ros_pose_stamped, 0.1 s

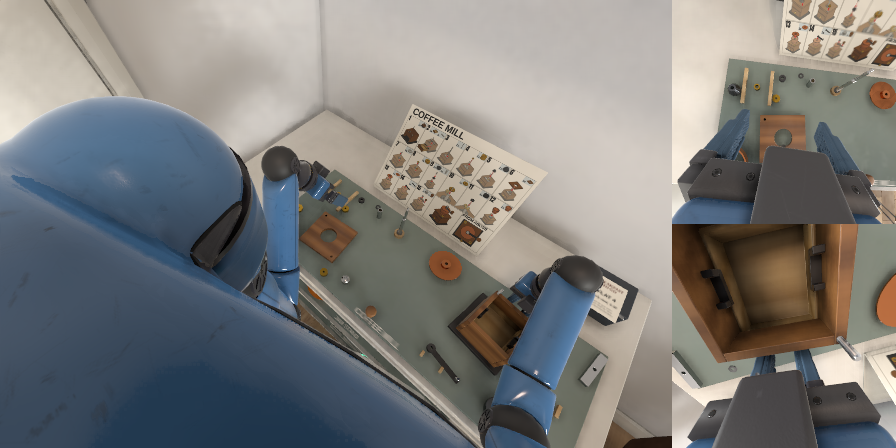R 563 -149 69, 4 0 -100, 17 99 0, 30. L 437 397 205, 57 -5 -82, -9 -100 0, 94. Base. Camera 82 47 807, 40 37 -84, 67 -74 0
right_pose: {position: {x: 0.5631, y: -0.1492, z: 0.0694}, orientation: {x: 0.084, y: 0.996, z: 0.001, w: 0.021}}
right_gripper: {position: 0.0297}
left_pose: {position: {x: 0.4374, y: 0.3966, z: 0.2052}, orientation: {x: 0.953, y: -0.041, z: 0.298, w: 0.013}}
left_gripper: {position: 0.0940}
base: {forward: 0.0000, left: 0.0000, turn_left: 0.000}

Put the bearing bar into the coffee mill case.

right_pose: {position: {x: 0.5648, y: -0.1500, z: 0.1170}, orientation: {x: 0.089, y: 0.995, z: 0.004, w: 0.042}}
left_pose: {position: {x: 0.4372, y: 0.3966, z: 0.2053}, orientation: {x: 0.953, y: -0.041, z: 0.299, w: 0.013}}
base: {forward: 0.0000, left: 0.0002, turn_left: 0.000}
